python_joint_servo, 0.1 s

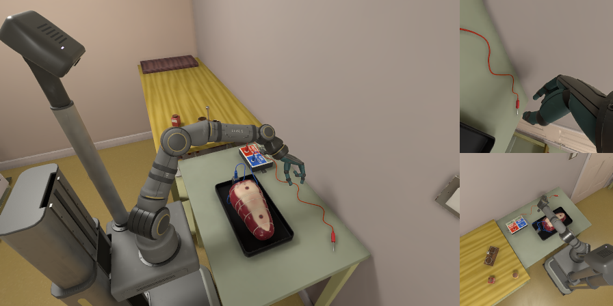R joints -47 37 -52 82 -19 46 18, 587 -31 154, -13 -60 -79, 98 -20 -1, 18, tips 13 18 105, 12 61 106, 6 37 62. Torso joints 461. Base. Camera 148 -495 772, 28 73 -63, 93 -37 -2
arm.servo_j([-0.828, 0.643, -0.910, 1.423, -0.338, 0.811, 0.307])
arm.gripper.move(0.018)
arm.move_thumb(0.013, 0.018, 0.105)
arm.move_index(0.012, 0.061, 0.106)
arm.move_middle(0.006, 0.037, 0.062)
torso.move(0.461)
base.move(0.000, 0.000, 0.000)

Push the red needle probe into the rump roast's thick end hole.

arm.servo_j([-0.528, 0.784, -0.812, 1.214, -0.168, 0.828, 0.291])
arm.gripper.move(0.019)
arm.move_thumb(0.012, 0.018, 0.104)
arm.move_index(0.012, 0.061, 0.105)
